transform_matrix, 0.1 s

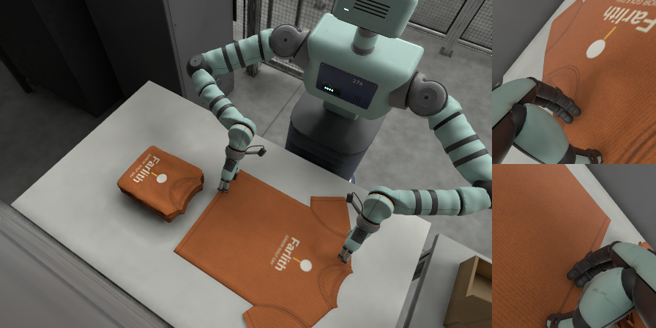R 495 -194 18, 0 0 -100, 100 0 0, 44, tips 13 12 105, 18 68 106, 4 68 105. L 499 234 20, 0 0 -100, -100 0 0, 43, tips 13 -12 104, 18 -67 106, 4 -68 105. Base. Camera 947 128 1028, -46 -27 -85, -52 85 2
right matrix: -0.001 1.000 -0.002 0.495 1.000 0.001 -0.001 -0.194 -0.001 -0.002 -1.000 0.018; gripper: 0.044; thumb: 0.013 0.012 0.105; index: 0.018 0.068 0.106; middle: 0.004 0.068 0.105
left matrix: 0.000 -1.000 -0.002 0.499 -1.000 0.000 -0.004 0.234 0.004 0.002 -1.000 0.020; gripper: 0.043; thumb: 0.013 -0.012 0.104; index: 0.018 -0.067 0.106; middle: 0.004 -0.068 0.105
base: 0.000 0.000 0.000

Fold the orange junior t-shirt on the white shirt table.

right matrix: -0.002 1.000 -0.002 0.495 1.000 0.002 0.000 -0.194 0.000 -0.002 -1.000 0.018; thumb: 0.013 0.011 0.105; index: 0.018 0.067 0.106; middle: 0.004 0.068 0.104
left matrix: 0.000 -1.000 -0.002 0.498 -1.000 0.000 -0.004 0.234 0.004 0.002 -1.000 0.019; gripper: 0.044; thumb: 0.013 -0.010 0.105; index: 0.018 -0.068 0.106
base: 0.000 0.000 -0.001
